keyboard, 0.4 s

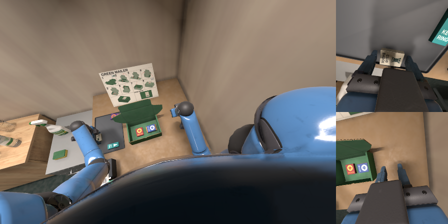R 52 656 368, -14 90 42, 95 0 31, 32. L -538 849 253, 0 100 0, 35 0 -94, 80. Base. Camera 869, 0 87 49, 100 0 0

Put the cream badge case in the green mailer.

L> f3 x32
